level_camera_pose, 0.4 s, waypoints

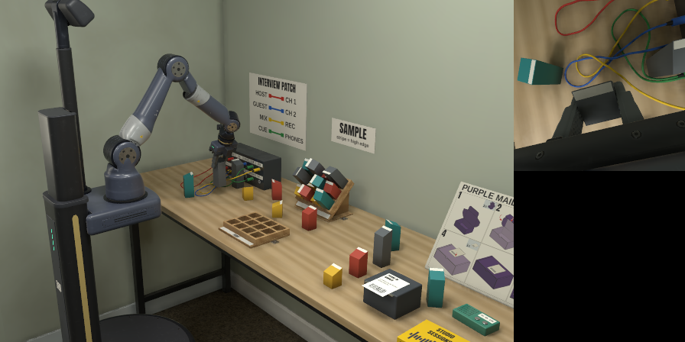R -169 746 2344, -27 91 32, 76 0 65, 40. Base. Camera 884, 0 31 95, 100 1 0
R458686836473591532576500565040 B500500500

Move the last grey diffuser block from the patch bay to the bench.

R458697836474591532576499565030
